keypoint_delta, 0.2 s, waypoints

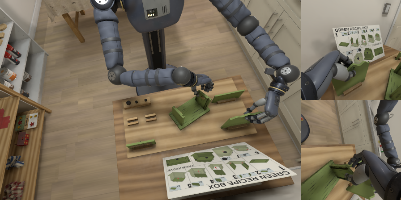R 164 743 379, 24 92 -31, 68 6 73, 31, tips 16 23 124, 21 70 126, 3 68 125, -13 65 122, -28 68 109. L 349 726 235, -63 76 -16, -1 20 98, 9, tips 15 -34 125, 21 -57 126, 4 -59 125, -13 -57 122, -28 -61 109. Camera 1685, -11 90 42, 99 12 0

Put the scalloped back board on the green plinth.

R480476495488502500501501500t499500500i500501500m500502500r501506500l501504500 L498502499501498492500502510t500498500i500504500m500505500r500505500l500505500
